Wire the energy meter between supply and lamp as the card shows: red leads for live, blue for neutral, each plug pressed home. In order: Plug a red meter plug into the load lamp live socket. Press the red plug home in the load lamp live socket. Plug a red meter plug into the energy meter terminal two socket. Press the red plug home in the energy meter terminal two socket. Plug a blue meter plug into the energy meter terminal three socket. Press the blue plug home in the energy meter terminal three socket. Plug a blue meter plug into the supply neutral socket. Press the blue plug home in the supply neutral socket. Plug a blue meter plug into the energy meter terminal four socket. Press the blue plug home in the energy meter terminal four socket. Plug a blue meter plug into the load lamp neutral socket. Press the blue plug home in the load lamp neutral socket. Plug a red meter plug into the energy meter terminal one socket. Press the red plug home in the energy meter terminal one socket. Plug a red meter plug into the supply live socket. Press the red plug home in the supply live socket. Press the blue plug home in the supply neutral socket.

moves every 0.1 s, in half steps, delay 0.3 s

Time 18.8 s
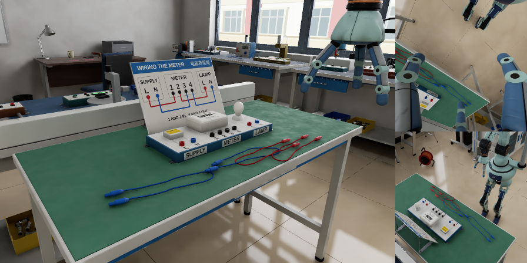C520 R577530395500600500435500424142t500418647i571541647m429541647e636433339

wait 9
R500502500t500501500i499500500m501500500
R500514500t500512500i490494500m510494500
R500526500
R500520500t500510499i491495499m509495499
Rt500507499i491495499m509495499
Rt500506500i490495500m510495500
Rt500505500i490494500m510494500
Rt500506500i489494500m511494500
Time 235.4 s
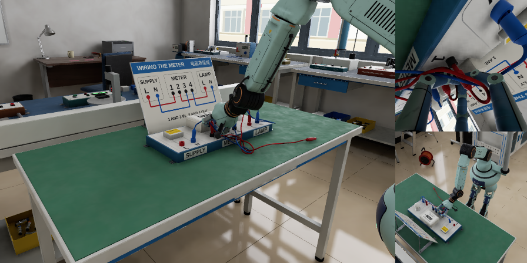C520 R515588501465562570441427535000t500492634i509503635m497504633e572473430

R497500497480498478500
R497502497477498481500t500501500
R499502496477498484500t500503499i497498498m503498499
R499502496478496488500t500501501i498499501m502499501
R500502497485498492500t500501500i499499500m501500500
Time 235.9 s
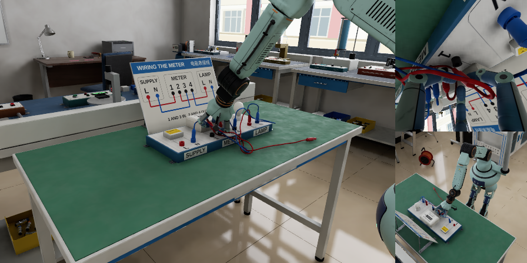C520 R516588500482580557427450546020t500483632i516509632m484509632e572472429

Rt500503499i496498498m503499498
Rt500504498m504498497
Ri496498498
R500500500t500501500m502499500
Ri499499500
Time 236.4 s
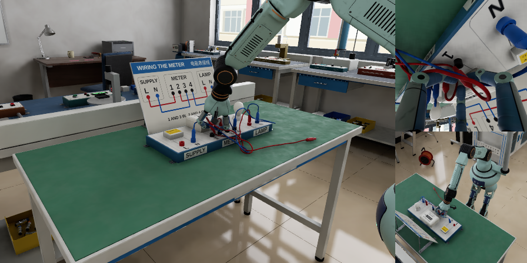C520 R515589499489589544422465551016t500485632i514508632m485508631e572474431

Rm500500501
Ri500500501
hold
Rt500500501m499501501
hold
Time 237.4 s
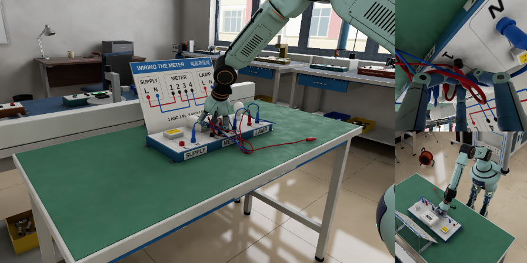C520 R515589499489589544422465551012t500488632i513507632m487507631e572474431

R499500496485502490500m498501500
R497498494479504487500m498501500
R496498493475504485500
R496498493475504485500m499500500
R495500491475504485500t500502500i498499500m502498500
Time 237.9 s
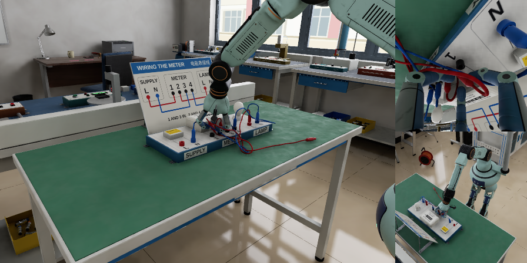C520 R516589498495593536421474556027t500479632i519511632m482511633e571476432

R493498493476504486500t500502499i498499499m503498499
R493498493476504486500t500502500i497498500m502499500
R496500496482502489500t500501500i498499499m502499499
R497500497488502492500i499499501m501500501
R500500497493502496500t500501499i498499499m503499499
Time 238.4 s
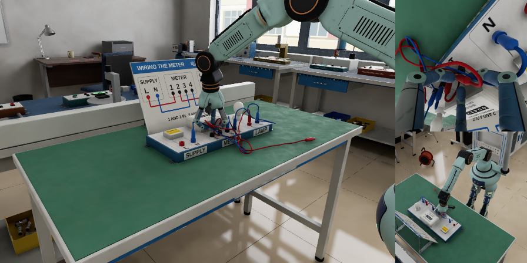C520 R515589496509599514421498562025t500480632i518511632m482510632e568486437

R501502499497500497500t500499500i501500500m500500501
Rt500500501i501500500
hold
Ri500500501
hold
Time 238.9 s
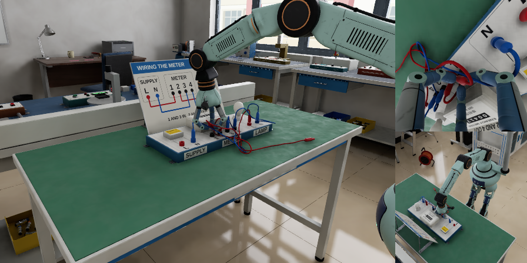C520 R515589494515599503423510562021t500481632i516509632m485509632e566493439

hold
hold
hold
R499498499504500496500
R499498499510502493500t500501499i499499499m501499499
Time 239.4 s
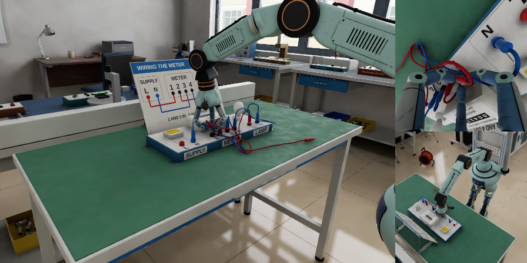C520 R515589494516599503423510562022t500481633i516509633m484509633e566494439

R497500497513502491500t500503498i496498497m504498497
R497500494515502489500t500501500i499500500m501499500
R497500494516504488500t500502500i497498499m503499499
R497500494516504488500t500503499i495497498m504497498
R499502496516502488500t500505497i493496496m507496496
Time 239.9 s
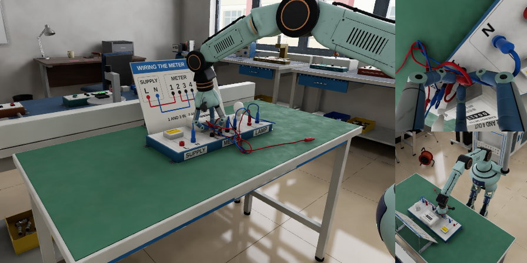C520 R515588494520598509423510564019t500482632i515509632m485509632e564493437

R500502494516502488500t500505497i494496496
R499500496513502488500i496496497
R499500496510502490500t500504499i497497499m501499500
Rt500503499i499498499m500500501
R500500500503500497500t500502500i499498500m499500502
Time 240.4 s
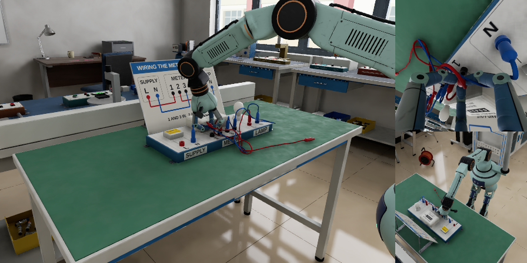C520 R515588493531593522426508567010t500485631i511508631m491505629e560495433

Ri500498500
Rt500504498i497496498m502499499
Rm502499499
Ri497497498
Rt500503499i498497499m501500500
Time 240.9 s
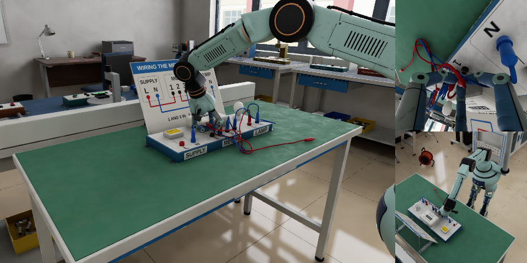C520 R515588493535590526427508568011t500485633i511508632m490505631e559496432

Rt500502499i499497499m499501500
Ri499498500m499501501
Rt500502499
hold
Ri499498499m499500501
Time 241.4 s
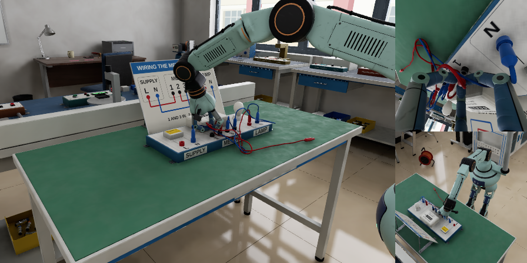C520 R515588493535590526427508568010t500485633i511508632m491505631e559496432

hold
hold
R500500500496502507500t500501499
R500498500488502514500i500498499
R501496501485502516500
R500496500485502516500
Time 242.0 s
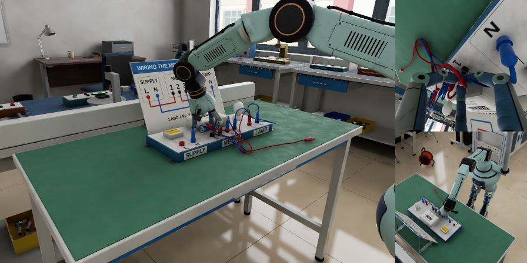C520 R515588493534590526427508568012t500485633i512509633m489506632e559496432

R501496501485500516500
R501496501485500516500
R501498501485502516500
R500498503485502516500m499501500
R501498504485502516500
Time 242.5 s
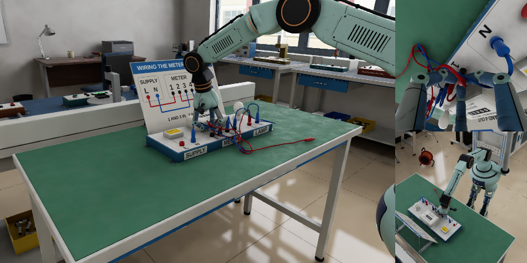C520 R514588493520597513427506568012t500485633i512508633m489506632e563491435

R503500503485502516500
R503500503487502518500t500502499i498498499m501500500
R501500501485502516500t500503499i496498498m502499499
R503500503485502516500
R503500503484502518500
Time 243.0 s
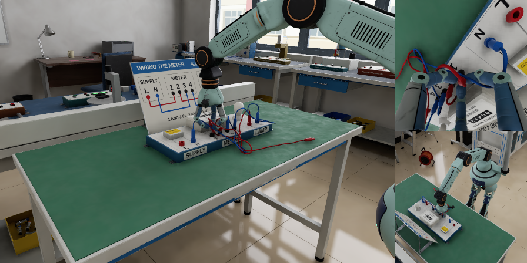C520 R514587493505600500428504569013t500485633i513508633m489507632e568488439

R503500503484502518500i497498499
R501502504487502515500t500502499i498498499
R501500504493502510500m499500501
hold
Rt500501499
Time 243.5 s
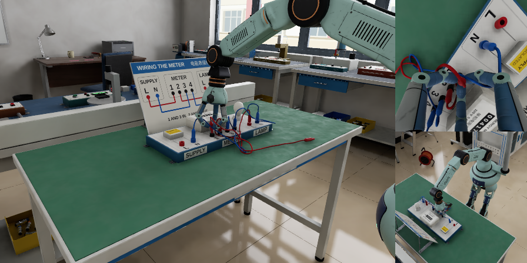C520 R514588493490599486428502569011t500485633i513508633m490506631e573487443

hold
hold
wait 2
R501500504494504503500i498499499
R504500507491506503500
R505500509490506501500m499501500
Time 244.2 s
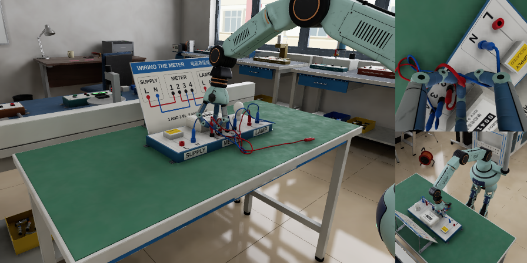C520 R514588493487598485428501570012t500485633i513507633m490506632e574487444

R504500507489506502500
R505500509489508502500
R505500509491508503500
R504502507
R503502506
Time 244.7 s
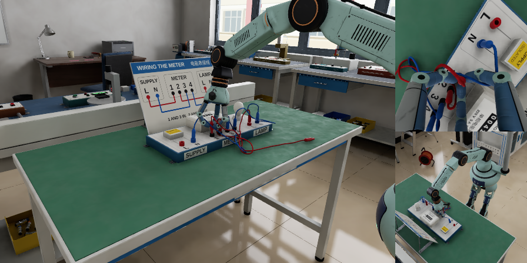C520 R515588494485596478431505572013t500485633i515506633m490506632e575491447

R504504504
R504504504
R503504506
R501506504t500502499i495500498m500499500
R501506504i494500498
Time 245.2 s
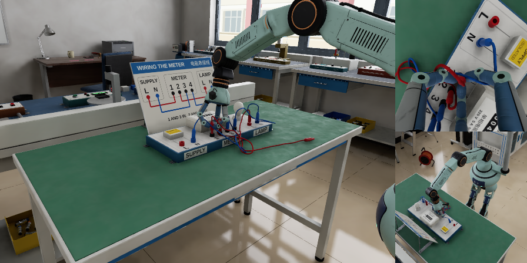C520 R515589494484596476432507573013t500485633i515506634m490507632e575493448

R503506503m501499500
Rt500502500
hold
Rm499500500
Ri496500498
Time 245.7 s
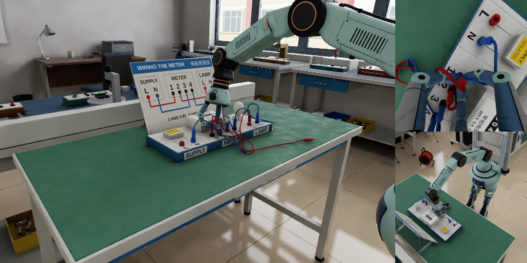C520 R515589494483596476433507574012t500486632i514506633m490506631e575493449

Rt500501500
Ri496500499m499500501
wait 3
Rm499500500
hold
R501498504i497500499
R501496504
R501496504501502499500
R501496504506502497500
